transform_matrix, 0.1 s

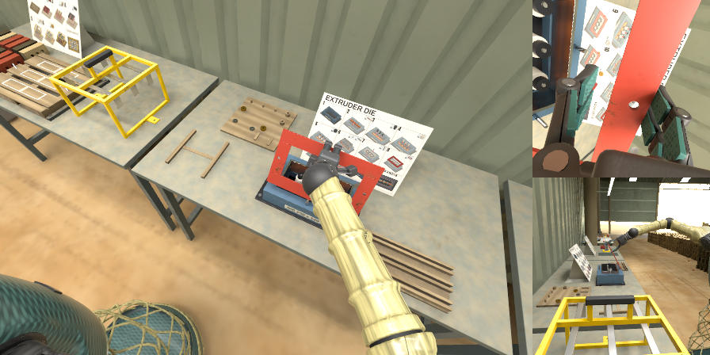R 802 -524 268, 85 -5 -53, 53 -8 85, 63. Base. Camera 252 -479 863, 55 15 -82, 34 -94 5
matrix: 0.079 0.526 0.847 0.802 0.996 -0.076 -0.046 -0.524 0.040 0.847 -0.530 0.268; gripper: 0.063
base: 0.000 0.000 0.000

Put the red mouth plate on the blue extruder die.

matrix: 0.096 0.669 0.737 0.817 0.995 -0.091 -0.047 -0.528 0.036 0.737 -0.675 0.235; gripper: 0.022
